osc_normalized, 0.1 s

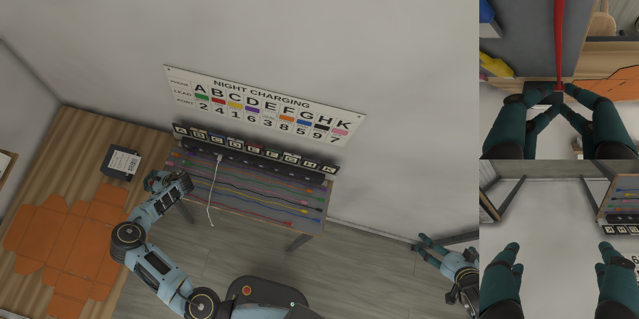R 391 -349 1229, 57 0 -82, 0 100 0, 112, tips 19 -66 131, 19 66 131, -19 66 131, -19 -66 131. L 421 601 877, 2 72 -69, -100 3 0, 9, tips 18 13 130, 19 -13 130, -19 -4 130, -19 6 130. Base. Camera 150 156 2227, 32 9 -94, 27 -96 0

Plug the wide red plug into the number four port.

[0.000, 0.000, 0.000, 0.000, 0.000, 0.000, -1.00, 0.000, 0.000, 0.000, 0.000, 0.000, 0.000, 0.000, 0.000, 0.000, 0.000, 0.000, 0.000, 0.001, 0.011, 0.101, -0.001, 0.000, -0.049, 1.00, 0.000, -0.007, -0.004, 0.000, 0.006, -0.006, 0.000, 0.007, -0.007, 0.000, -0.006, -0.006, 0.000, 0.000, 0.000]
